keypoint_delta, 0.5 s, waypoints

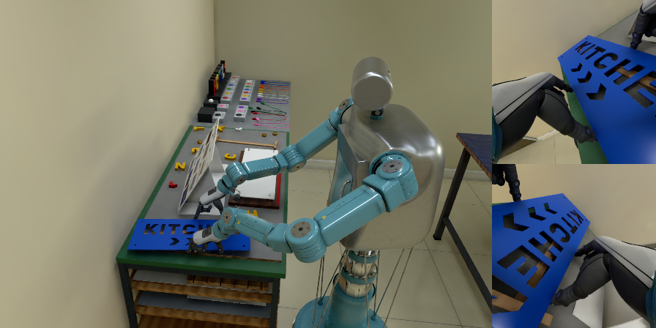R -123 959 1221, 0 100 -1, -100 0 -2, 66, tips 19 -7 124, 19 104 125, 6 44 75. L -122 961 1029, 0 98 19, 100 0 1, 67, tips 18 8 124, 18 -105 124, 7 -43 74. Base. Camera 1820, 1 50 86, 100 -2 0

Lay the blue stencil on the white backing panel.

R500499507505500498496500499t503499499i497502499m500500500 L501499493499500502499500502t505501500i498499499m500499499
